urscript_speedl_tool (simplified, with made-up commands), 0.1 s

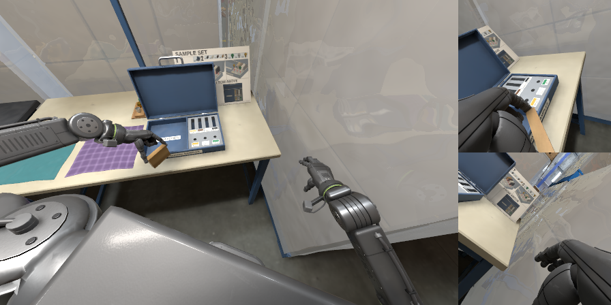R 263 476 254, 1 92 39, -1 -39 92, 81, tips 13 -10 103, 18 89 104, 3 90 105, -11 90 102, -24 88 86. L -265 443 333, 30 93 -20, -55 0 -84, 55, tips 12 7 104, 13 -83 105, 5 -38 52, -9 -36 47, -18 -35 43. Base. Head 19 53. Camera 1414, 0 80 60, 100 0 0

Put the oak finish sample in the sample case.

right: speedl(in_tool([0.003, 0.002, 0.001, 0.00, 0.00, 0.00]), a=5)
right: rq_move(0)
right: set_thumb([0.000, 0.000, 0.000])
right: set_index([0.000, 0.000, 0.000])
right: set_middle([0.000, 0.000, 0.000])
right: set_ring([0.000, 0.000, 0.000])
right: set_little([0.000, 0.000, 0.000])
left: speedl(in_tool([-0.054, -0.208, -0.001, 0.17, 0.01, -0.46]), a=5)
left: rq_move(130)
left: set_thumb([0.000, 0.000, 0.000])
left: set_index([0.000, 0.000, 0.000])
left: set_middle([0.000, 0.000, 0.000])
left: set_ring([0.000, 0.000, 0.000])
left: set_little([0.000, 0.000, 0.000])
set_base([0.000, 0.000, 0.00])
set_head([0.00, 0.00])
